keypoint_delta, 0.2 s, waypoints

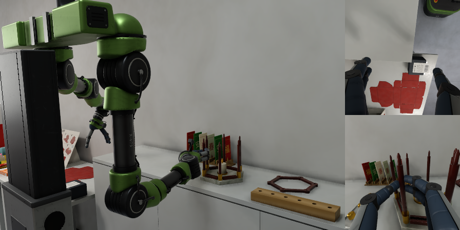R 127 377 1439, 58 0 82, 82 1 -58, 6, tips 0 -13 145, 12 10 146, -12 10 146. L -463 423 1909, 0 100 0, -71 0 -71, 126, tips 0 75 145, 12 -74 147, -12 -74 147. Base. Camera 509, 0 14 99, 100 3 0

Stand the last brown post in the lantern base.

R500505501506500495496500503t500515493i500486493m500487494 L500500500
